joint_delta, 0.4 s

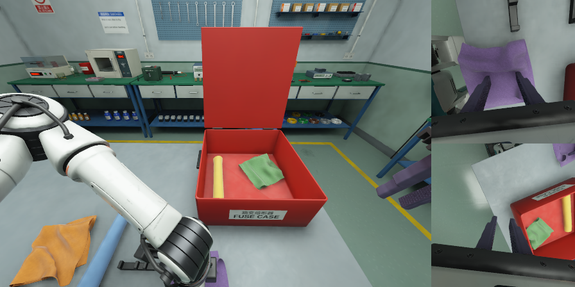R joints 114 89 -83 121 -71 105 -113, 335 -376 1052, 14 14 -98, 49 85 19, 30. L joints 101 12 -117 132 -99 65 -151, 238 44 816, 0 1 -100, 100 0 0, 61. Torso joints 332. Base. Head 0 36. Camera 157 0 1317, 81 0 -59, 0 -100 0

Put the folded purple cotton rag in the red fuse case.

L509503512506516505497503 E500501
